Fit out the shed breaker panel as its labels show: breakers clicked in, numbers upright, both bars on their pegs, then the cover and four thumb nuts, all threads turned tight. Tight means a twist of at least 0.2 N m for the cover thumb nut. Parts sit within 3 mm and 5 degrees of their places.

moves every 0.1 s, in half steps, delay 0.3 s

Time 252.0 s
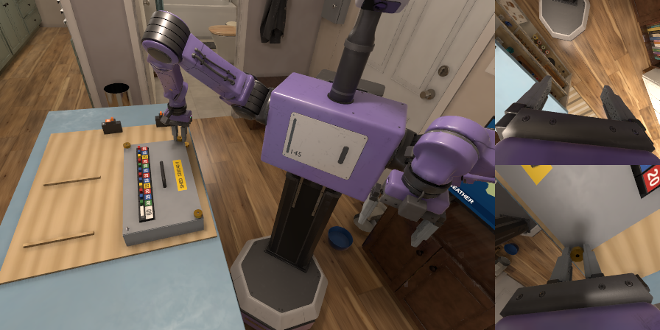C541 R448667468500600500403500523024e459552411 L585611329500600500589500454094e668567326

R503502499500650500500e497508491
R503500499500650500500
R503500499500646500500e498506493
R502500501500632500500
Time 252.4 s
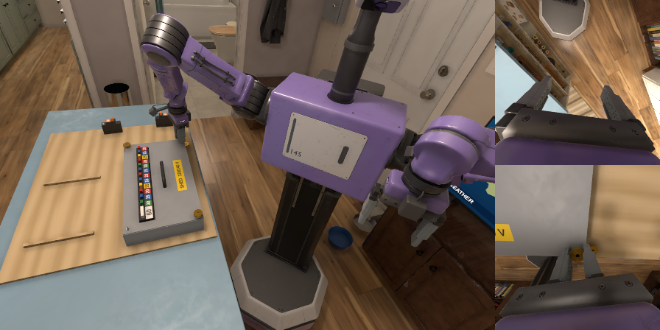C541 R448667468500600500458500591024e459553410 L585611329500600500589500454094e668567326

R502500501499604502500
R503500499500530500500e501502498
R503500499500454500513
R503500499500392500500e500500500
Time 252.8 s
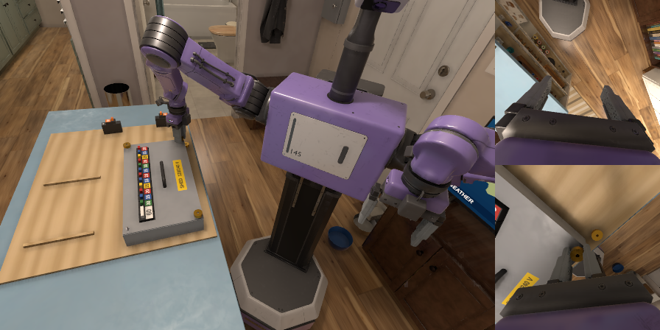C541 R448667468500600500540500592024e459554409 L585611329500600500589500454094e668567326

R500500500500364500500
R500498500500354500500e501498503
R500498500500352500500
R500498500500352500500e503496503
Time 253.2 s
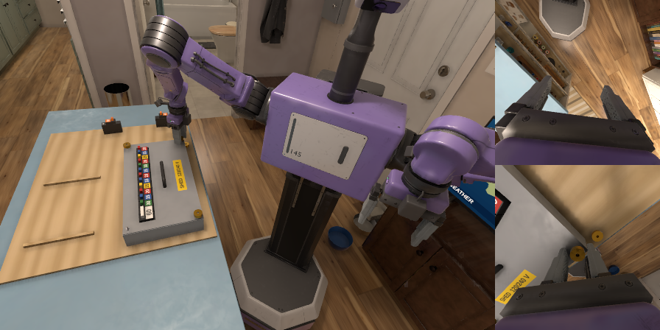C541 R448667468500600500515500599037e459554409 L585611329500600500589500454094e668567326

R499498502500352500500
R499500502500352500500e501496504
R500500500500352500500
R500500500500352500500
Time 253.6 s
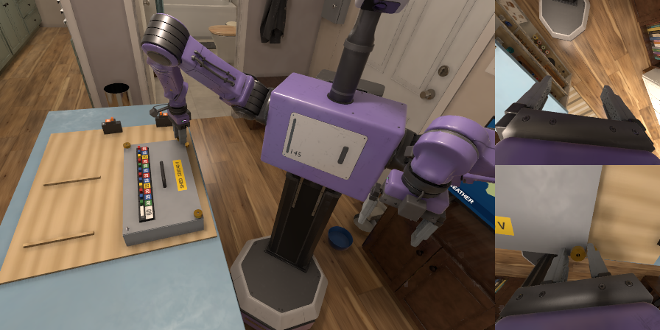C541 R448667468500600500432500573037e459553409 L585611329500600500589500454094e668567326

R500500500500352500500e502492507
R500500500500354500500
R500500500500352500500
R500500500500352500500e505490512
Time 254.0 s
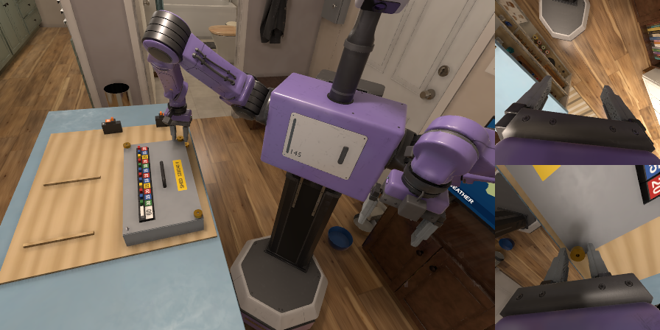C541 R448667468500600500400500493037e460552411 L585611329500600500589500454094e668568326

R502500501502352501500
R502500501502352501500
R500500500502352501500e506488514
R500500500500352500500
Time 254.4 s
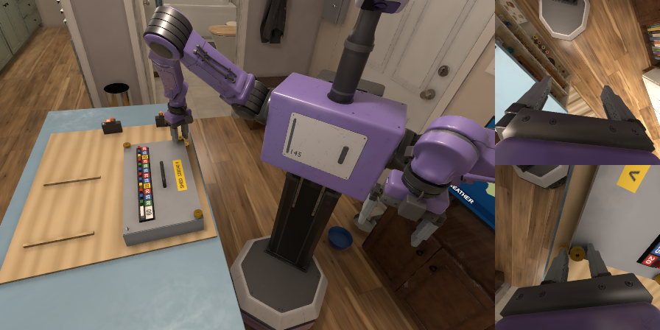C541 R448667468500600500443500418037e460550413 L585611329500600500589500454094e668567326

R500500500501354498500
R500500500501354498500e510484522
R500500500502352501500
R500500500500352500500e511482526
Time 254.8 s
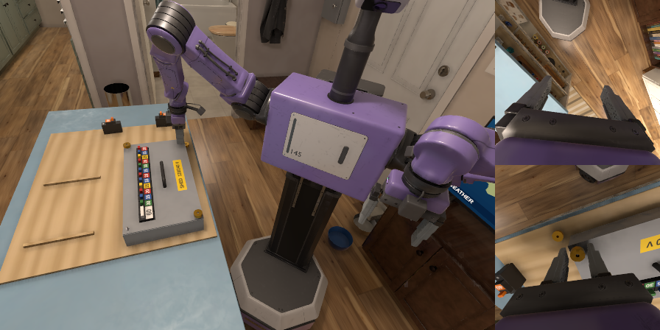C541 R448667468499600500529500404037e461548416 L585611329500600500589500454094e668567326

R500500500500360500500
R500500500500402500500
hold
R500500500500486500500
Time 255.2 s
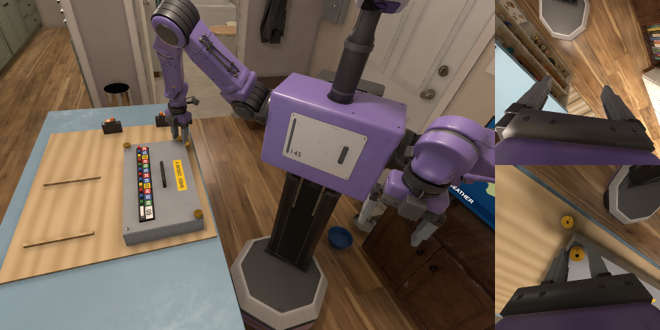C541 R448667468500600500593500463037e463545421 L585611329500600500589500454094e668567326

hold
hold
R500500500500550500463e493510481
R500500500500600500500
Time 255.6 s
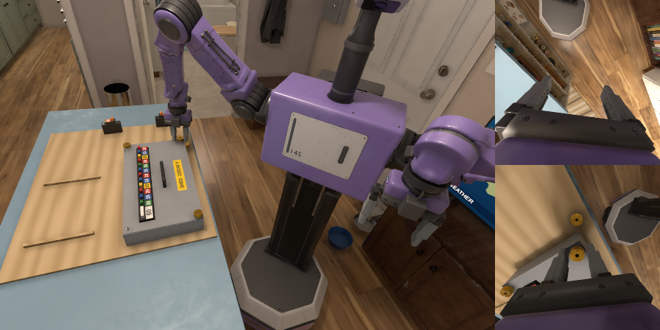C541 R448667468500600500600500494037e465543424 L585611329500600500589500454094e668567326

R502500501500640500500
R502500501500648500500e487520467
R502500501500650500500
R502500501500648500500
